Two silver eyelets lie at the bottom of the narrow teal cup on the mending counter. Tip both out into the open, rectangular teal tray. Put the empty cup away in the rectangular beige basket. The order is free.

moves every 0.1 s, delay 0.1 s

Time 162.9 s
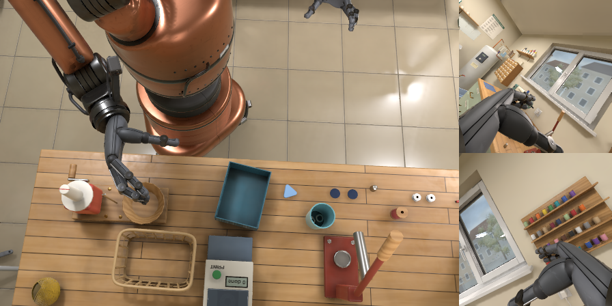C574 R472655290591501460461476411081t513490603i518589604m503590605r489590602e407615379 L557701389471486405405516526081t513510603i518411604m503411605r489410602e556643461

hold
R504503498
R510509494501500501500
R518517490503500503500
R526525486504499504500
R531531485504499505500
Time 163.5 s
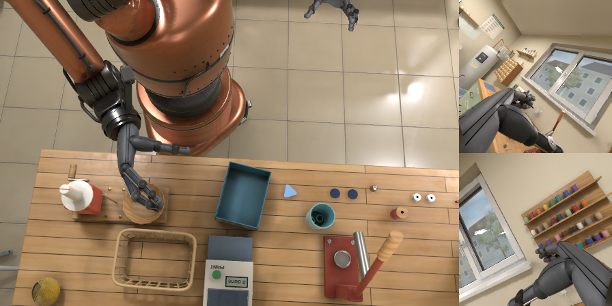C574 R478660287591504460462477411081t513490603i518589604m503590605r489590602e409616374 L557701389471486405405516526081t513510603i518411604m503411605r489410602e556644461

R534535486505499505500
R533538492505499505500
R531541499505500505500
R529542505505500506500
R528543508505499506500
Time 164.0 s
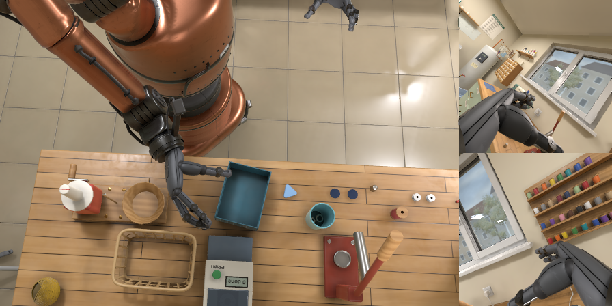C574 R496681283591517462465482408081t513490603i518589604m503590605r489590602e420624355 L557701389471486405405516526081t513510603i518411604m503411605r489410602e556644461

R527543509505499505500
R527543509505499506500
R527543507506499506500
R527543506506499506500
R528543505505499506500
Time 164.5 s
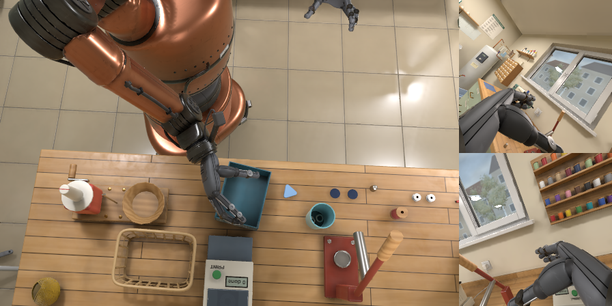C574 R511706288589530466469487406081t513490603i518589604m503590605r489590602e434635342 L557701389471486405405516526081t513510603i518411604m503411605r489410602e556644461

R528543504505500506500
R529543503506500506500
R529543502506499506500
R529543502506499506500
R528543502505499506500
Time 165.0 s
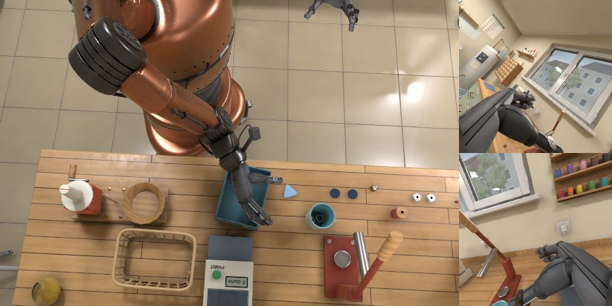C574 R526730290585543471471494404081t513490603i518589604m503590605r489590602e450649334 L557701389471486405405516526081t513510603i518411604m503411605r489410602e556644461

R527540503505499506500
R524536503505499505500
R518527502504499504500
R511518501502500503500
R506510501501500502500
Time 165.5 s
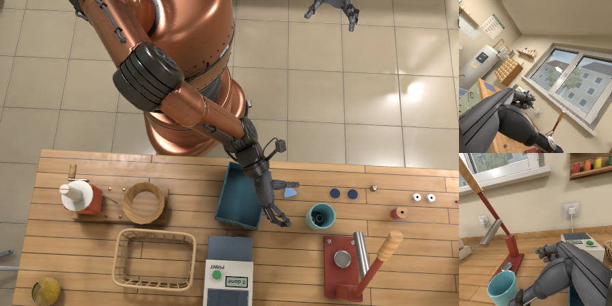C574 R539749291581553477473499404081t513490603i518589604m503590605r489590602e464664333 L557701389471486405405516526081t513510603i518411604m503411605r489410602e556644461

R503505501
hold
R500500500
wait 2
R501500500
R506504499
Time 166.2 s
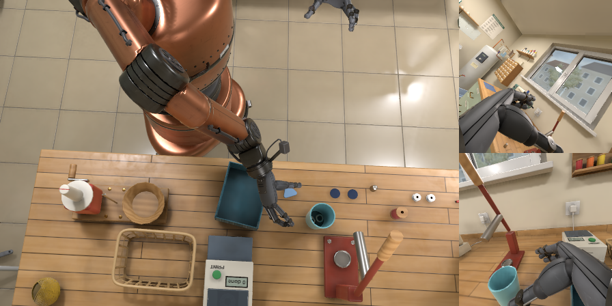C574 R540751291581555477473500404081t513490603i518589604m503590605r489590602e466667333 L557701389471486405405516526081t513510603i518411604m503411605r489410602e556644461

R512509497
R518514496
R522517495
R522517496
R520516496
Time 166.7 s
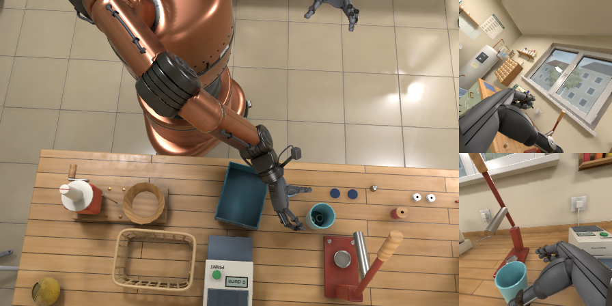C574 R549758289581555477473500404081t513490603i518589604m503590605r489590602e471674334 L557701389471486405405516526081t513510603i518411604m503411605r489410602e556644461

R518513496
R516511496
R513509497
R510508498
R508505498
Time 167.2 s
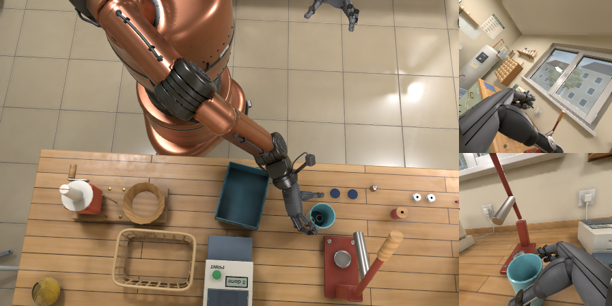C574 R558765287581555477473500404081t513490603i518589604m503590605r489590602e477685337 L557701389471486405405516526081t513510603i518411604m503411605r489410602e556644461

R506504498
hold
R501500500
hold
hold
Rt500505501i500495501m500495500r500495500
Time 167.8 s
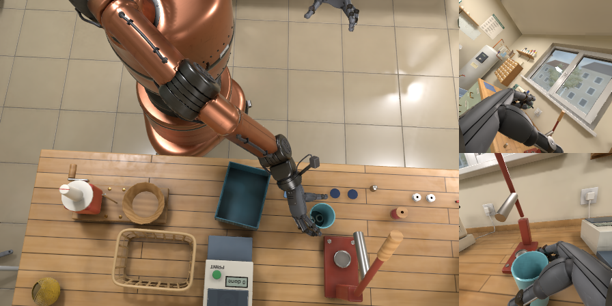C574 R560766287581555477473500404081t513490603i518589604m503590605r489590602e479688338 L557701389471486405405516526081t513510603i518411604m503411605r489410602e556644461

hold
Ri500494501m500495500r500495500
Rt500506500i500495500m500495500r500495500
Rt500506500i500495500m500495500r500495500
Rt500505500i500496500m500495500r500495500
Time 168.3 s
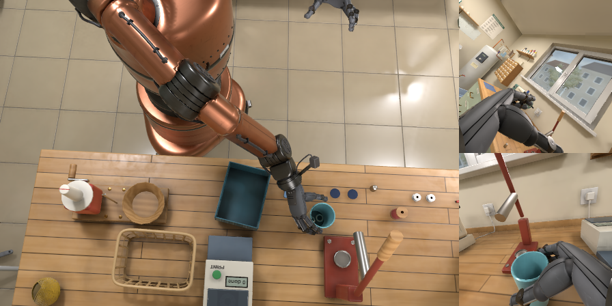C574 R560766287581554477473500404072t513497604i518581606m503582605r490582602e479688338 L557701389471486405405516526081t513510603i518411604m503411605r489410602e556644461

Rt500505500i500496500m500495500r500495500
Rt500506500i500495500m500495500r500495500
Rt500506500m500495500r500495500
Rt500502500i500501500m500495500r500495500
Ri500499500m500499500r500495500
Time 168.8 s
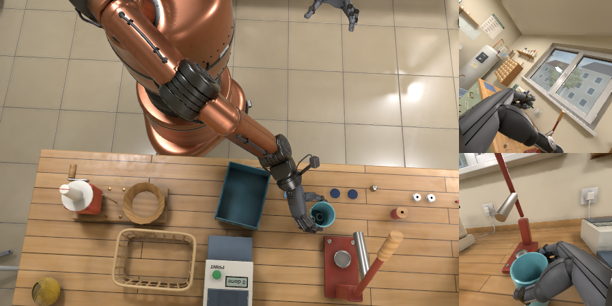C574 R560766287581555477473500404060t513503604i518576605m503576605r490575602e479688338 L557701389471486405405516526081t513510603i518411604m503411605r489410602e556644461

Rt500509500i500495500m500499500
Rt500517499i500491500m500497499
Rt501522498i500489500m500495499r500498500
R499498500t501520499r500497500
R496493501t501521498i500488500m500493500
R493486502
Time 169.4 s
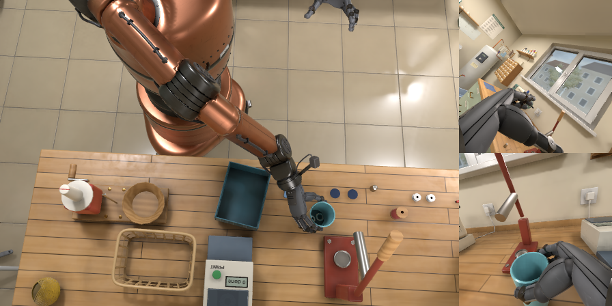C574 R560766287581555477473500404058t513505604i518575605m503575605r489572602e479688338 L557701389471486405405516526081t513510603i518411604m503411605r489410602e556644461

R489477503500500502500
R485469504500499505500
R481462505499498510500
R478457507499497514500
R476455508499497516500
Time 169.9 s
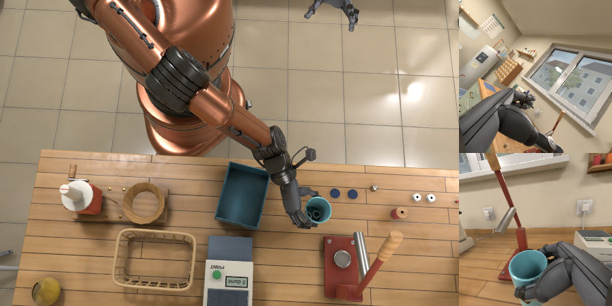C574 R553753288576561478474497403057t513506604i518575605m503575605r489571602e475671337 L557701389471486405405516526081t513510603i518411604m503411605r489410602e556644461

R474455507499497517500
R470459508498497517500
R465463509498497517500
R460471509499497518500
R456480509499497518500
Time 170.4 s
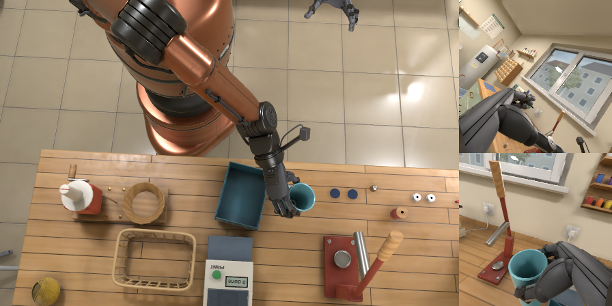C574 R537731293556580479483487402056t513506604i518575605m503575605r489570602e466644347 L557701389471486405405516526081t513510603i518411604m503411605r489410602e557644461

R455494509499497517500
R455506509499497517500
R458520508498497518500
R464530507498497518500
R472535506499497516500
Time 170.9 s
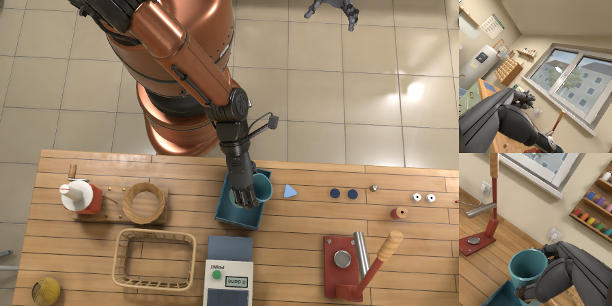C574 R512731297529593479494480402056t513506604i518575605m503575605r489570602e457633352 L557701389471486405405516526081t513510603i518411604m503411605r489410602e556644461

R478536504499498515500
R483533503499498513500
R488527503499498510500
R492519502499499507500i499487500r500497500
R495513501500499505500
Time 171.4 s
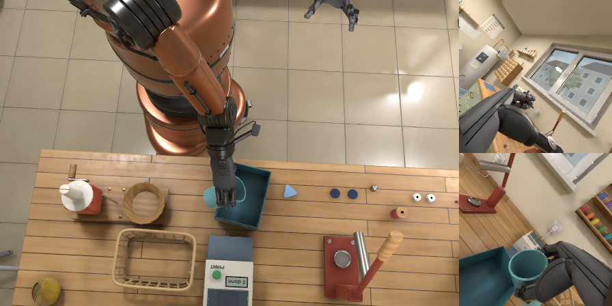C574 R500749299505597478504478403056t513506604i518575605m503575605r489570602e466641349 L557701389471486405405516526081t513510603i518411604m503411605r489410602e556644461

R498506501500500503500
R499502500
hold
R500499500
hold
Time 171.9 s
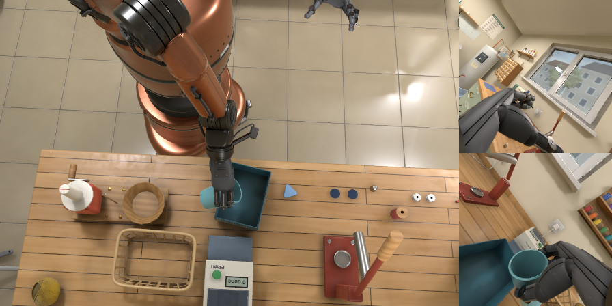C574 R499753300500597477505477403056t513506604i517575605m503574605r489570602e468644349 L557701389471486405405516526081t513510603i518411604m503411605r489410602e556644461

hold
hold
R500499501
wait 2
R500499500
hold
R500499500500499502500
R501500500499499505500
R504501500499498509500e509504504
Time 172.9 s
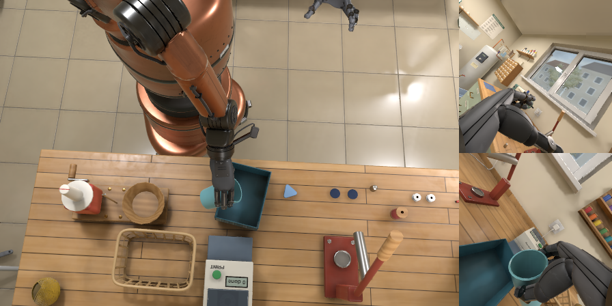C574 R499753300498597477507477403056t513506604i517575605m503574605r489570602e468644349 L557701389471486405405516526081t513510603i518411604m503411605r489410602e556644461

R506501501499497514500
R506502500498497517500
R507503500498497518500
R508503501498497519500
R508503501498496519500
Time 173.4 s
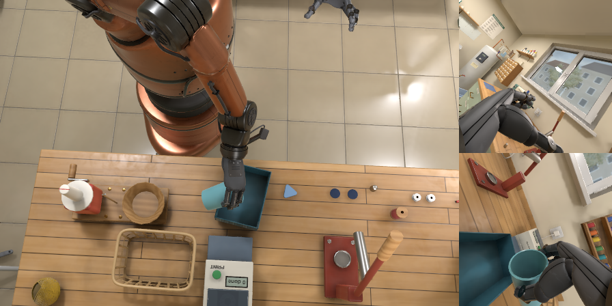C574 R501754300473593474518478404056t513506604i517575605m503574605r489570602e477648353 L557701389471486405405516526081t513510603i518411604m503411605r489410602e556644461

R508504501498496519500
R507505501498497519500
R507506501498497519500
R508506501498496519500
R508506502498496519500
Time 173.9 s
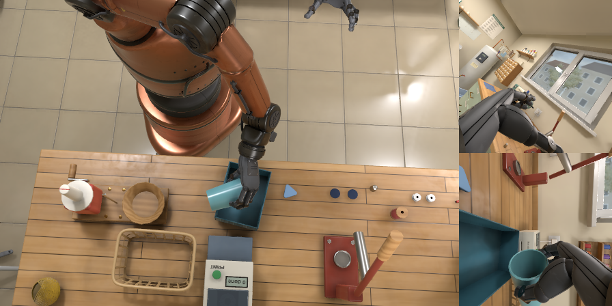C574 R504757300444576468531484406056t513506604i517575605m503574605r489569602e487657358 L557701389471486405405516526081t513510603i518411604m503411605r489410602e556644461

R508507502498497519500t499520498r501498500
R507508502498497518500
R507508502498497517500
R506507502498497515500
R505506502499497513500
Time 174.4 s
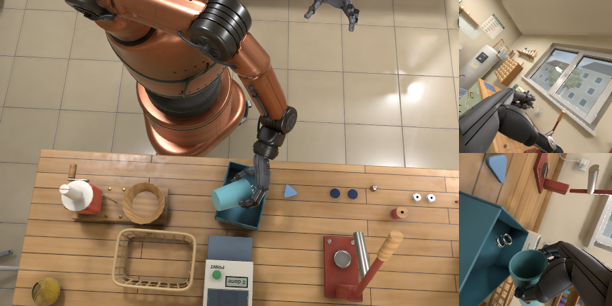C574 R508760301424552462541493409056t512506604i517575605m503574605r490570602e495670361 L557701389471486405405516526081t513510603i518411604m503411605r489410602e556644461

R504505501499498511500
R503504501499498508500
R502503501499498507500
R502502501499499506500
R501502501
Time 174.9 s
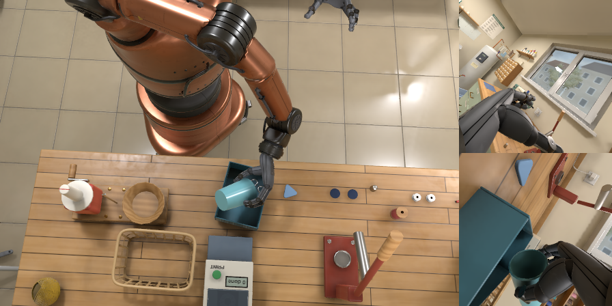C574 R509762301418538458545499411056t512506604i517575605m503574605r490570602e498679363 L557701389471486405405516526081t513510603i518411604m503411605r489410602e556644461

R500501500500500501500
R499498499500500499500
R498495499499501497500
R496491498498502494500
R494488497498503491500
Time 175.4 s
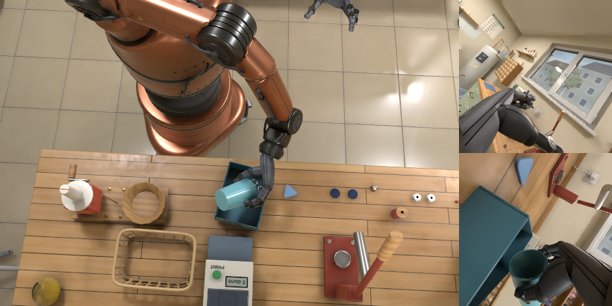C574 R509761301418538458544498410056t512506604i517575605m503574605r490570602e498679363 L557701389471486405405516526081t513510603i518411604m503411605r489410602e556644461

R494487496498503490500
R494488496498504491500
R495489496498503492500
R496492497498502493500
R497494499498502496500
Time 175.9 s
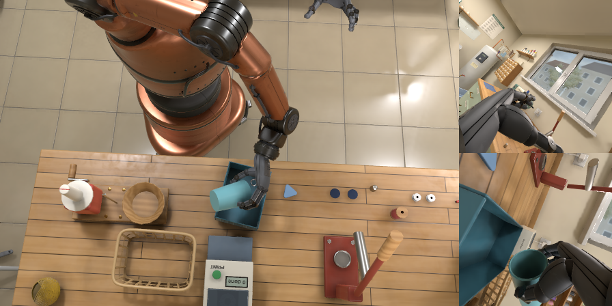C574 R506756299423550461538487408056t512506604i517575605m503574605r490570602e495671362 L557701389471486405405516526081t513510603i518411604m503411605r489410602e556644461

hold
R500499500500500500500t501520498
hold
hold
R498496499499501497500
R495491497498502493500
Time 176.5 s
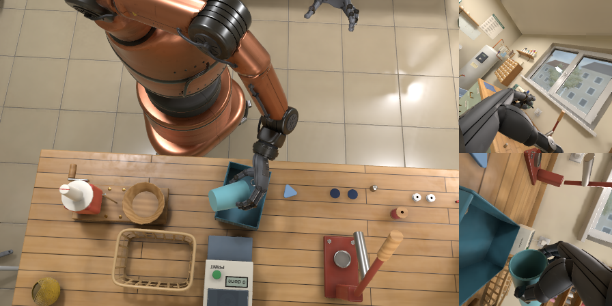C574 R506755299424552462536485408056t513506604i517575605m503574605r490570602e495669362 L557701389471486405405516526081t513510603i518411604m503411605r489410602e556644461

R492486495497504488500
R489483494497505485500
R487481492496506484500
R486480491495506483500
R486480491495506483500
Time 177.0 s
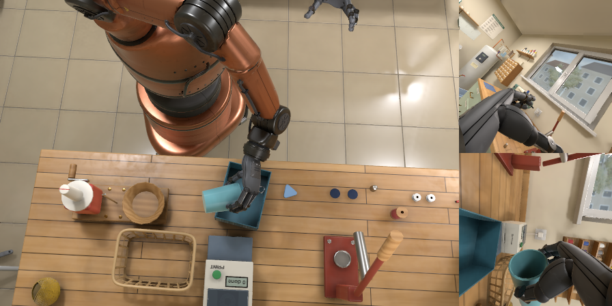C574 R501747295436567464523472407056t513506604i517575605m503574605r490570602e490659360 L557701389471486405405516526081t513510603i518411604m503411605r489410602e556644461

R485481491496506483500
R485482491496506482500
R484483490495506482500
R482485489495506483500
R482486489496506483500
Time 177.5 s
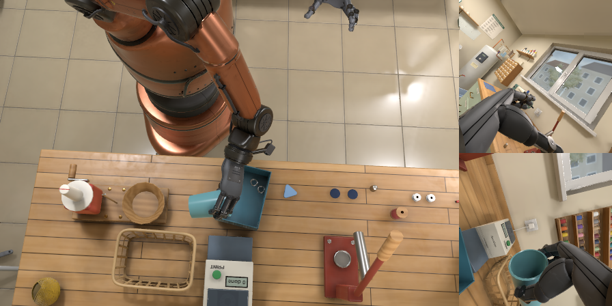C574 R494738290457582463500459409056t513506604i517575605m503574605r490570602e480647358 L557701389471486405405516526081t513510603i518411604m503411605r489410602e556644461

R481488489496506483500
R480489488495506483500
R480492488495506482500
R480494488496506482500
R479496488496506483500
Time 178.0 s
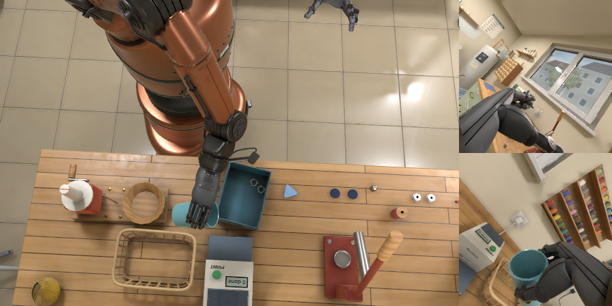C574 R484733283481590460476456413056t513506604i517575605m503574605r490570602e469639355 L557701389471486405405516526081t513510603i518411604m503411605r489410602e556644461

R478499487495506483500
R479501487495506483500
R480503488496506482500
R480504488495506482500
R479505488495506482500
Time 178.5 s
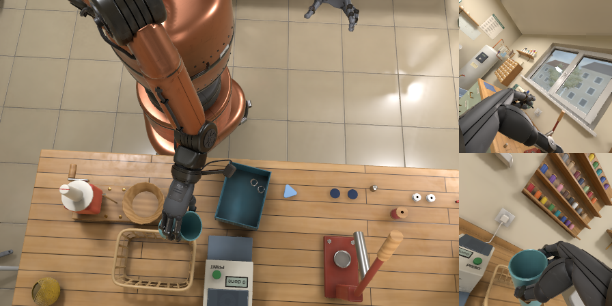C574 R474733276506588453452461421056t513506604i517575605m503574605r490570602e460637349 L557701389471486405405516526081t513510603i518411604m503411605r489410602e556644461

R479505488495506482500
R479506488496506483500
R480507488496506483500
R481508488495506482500
R481509488495506482500
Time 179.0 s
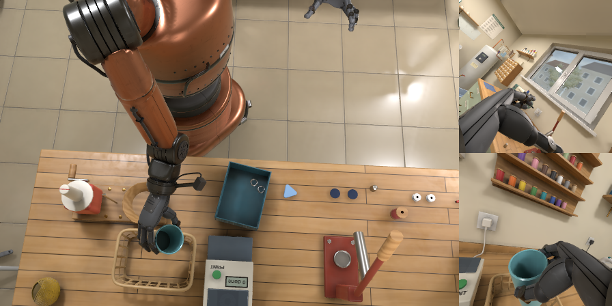C574 R464736269528578444433474431056t513506604i517575605m503574605r490570602e451640342 L557701389471486405405516526081t513510603i518411604m503411605r489410602e556644461

R481510489495506482500
R481510490495506483500
R483510490496505484500
R486509491497505487500
R489507493497504489500
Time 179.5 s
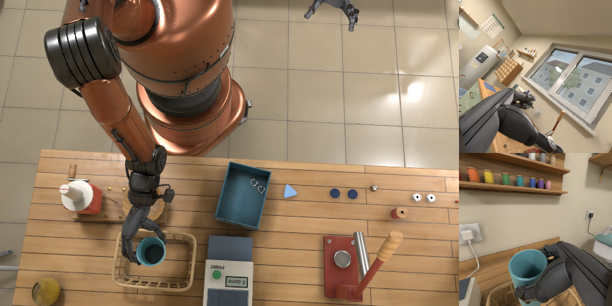C574 R455741262543562434420493440056t513506604i517575605m503574605r490570602e442646334 L557701389471486405405516526081t513510603i518411604m503411605r489410602e556644461

R492505496498503492500
R494504498499502494500
R497502499499501497500
hold
hold
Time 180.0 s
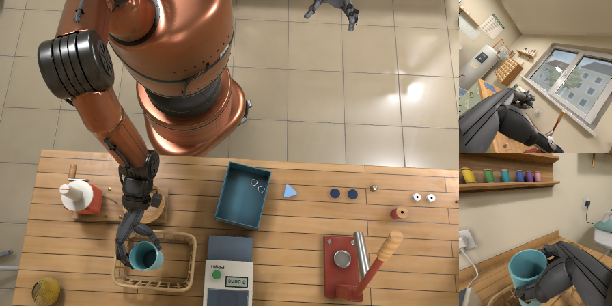C574 R452744260547555431417500444056t513506604i517575605m503574605r490570602e438650331 L557701389471486405405516526081t513510603i518411604m503411605r489410602e556644461

hold
R499507500
R499515500
R500522500
R501526500
R500525501
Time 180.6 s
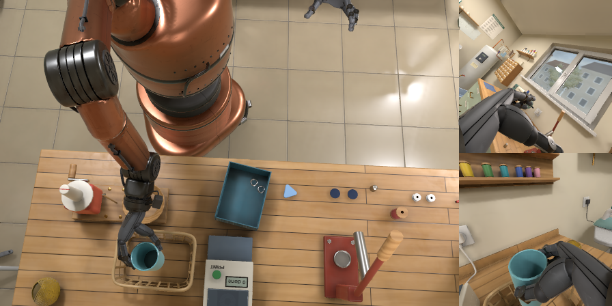C574 R452749260547555431417500444056t513506604i517575605m503574605r490570602e439655328 L557701389471486405405516526081t513510603i518411604m503411605r489410602e556644461

R500522501
R500520500m501494499r499498499
R500518500
R499514500
R499511501
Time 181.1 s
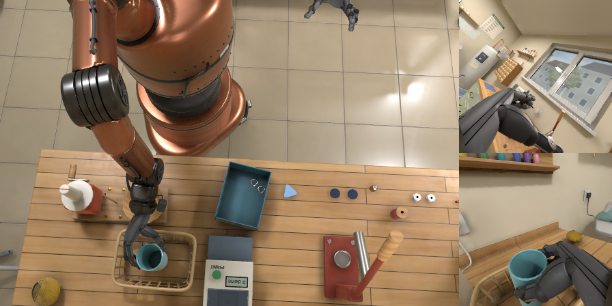C574 R452762260547555431417500444056t513506604i517575605m504574605r489570602e442666324 L557701389471486405405516526081t513510603i518411604m503411605r489410602e556644461

R500509501
R500507500
hold
hold
hold
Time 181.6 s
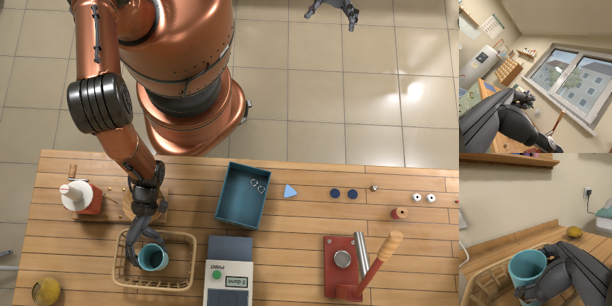C574 R452766260547555431417500444056t513506604i517575605m504574605r489570602e442670323 L557701389471486405405516526081t513510603i518411604m503411605r489410602e556644461

R500500501
R500502500
R500504500
R500505500
R500499500
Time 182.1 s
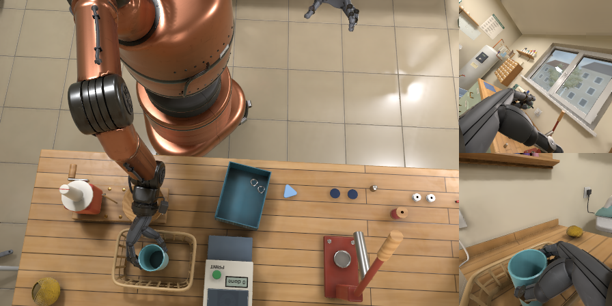C574 R452767260547554430417500444056t513506604i518575605m504574605r489569602e442671323 L557701389471486405405516526081t513510603i518411604m503411605r489410602e556644461

R499498501
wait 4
R500499501t500517499i500490500r501498500
Rt500507500i500496500m500498500r500499500
Rt500499500i500501500m500501500r500501500
R499498501t500498500i500503500m500503500r500503500
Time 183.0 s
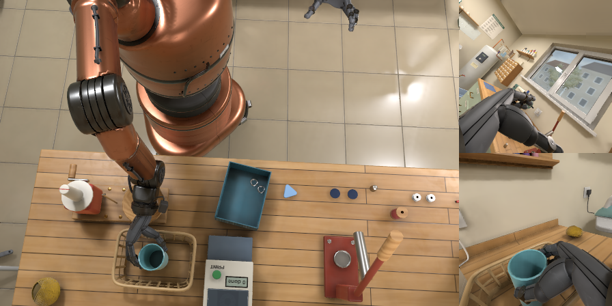C574 R452767260547555431417500444058t513505604i518575605m504575605r489569602e442671323 L557701389471486405405516526081t513510603i518411604m503411605r489410602e556644461

Rt500496500i500505500m500505500r500505500
R499497502t500486499i500511499m500514500r500518500
R498495503t500485498r500518500
R497493505t500490499r501513500
R494488509i500504499
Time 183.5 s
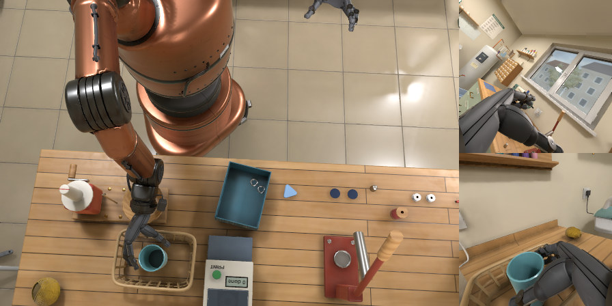C574 R451765261547555431417500444081t512491603i518586605m504588605r489588602e442669323 L557701389471486405405516526081t513510603i518411604m503411605r489410602e556644461

R491482513
R488475517
R486472521
R485471523
R485471524
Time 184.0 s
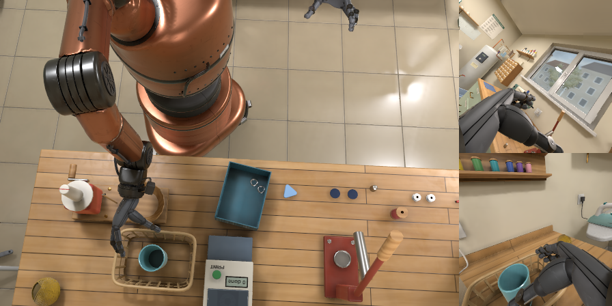C574 R445753270547555431417500444081t513489603i518589604m504590605r490590602e437658327 L557701389471486405405516526081t513510603i518411604m503411605r489410602e556644461

R485472523
R486475520
R490481515
R493487510
R496494505
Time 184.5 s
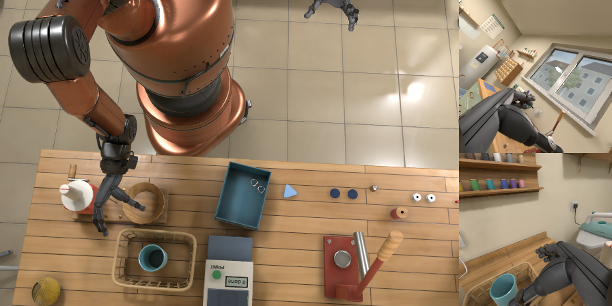C574 R438740280547555431417500444081t513489603i518589604m504590605r490590602e430644334 L557701389471486405405516526081t513510603i518411604m503411605r489410602e556644461

hold
hold
R500499500
hold
hold
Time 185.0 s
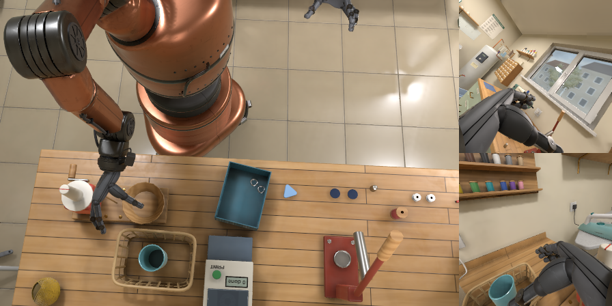C574 R437739281547555431417500444081t513489603i518589604m504590605r490590602e429642335 L557701389471486405405516526081t513510603i518411604m503411605r489410602e556644461

hold
hold
hold
